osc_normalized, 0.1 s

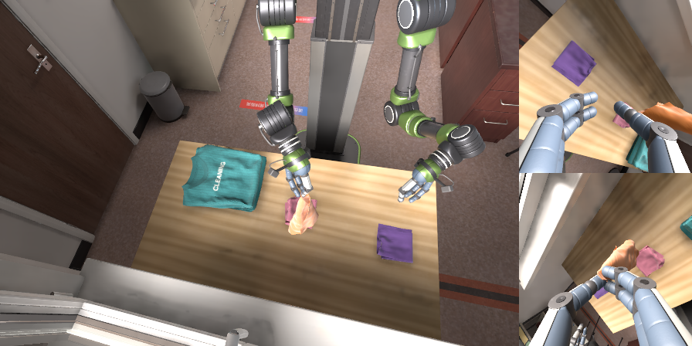R 637 -59 1203, 38 20 -91, -59 -70 -40, 0, tips 0 -6 146, 12 4 147, -12 3 148. L 549 271 1073, 42 -25 -87, 47 -76 44, 23, tips 0 20 145, 12 -19 147, -12 -19 147. Base. Camera 976 -19 2022, -41 -19 -89, -21 97 -11

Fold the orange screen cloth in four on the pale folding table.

[0.000, 0.000, 0.000, 0.000, 0.000, 0.000, 1.00, 0.000, 0.000, 0.000, 0.000, 0.000, 0.000, 0.000, 0.000, 0.000, 0.000, 0.000, 0.000, 0.000, 0.000, 0.000, 0.64, 0.000, 0.000, 0.000, 0.000, 0.000, 0.000, 0.000, 0.000, 0.000, -0.049, 0.189, -0.001]
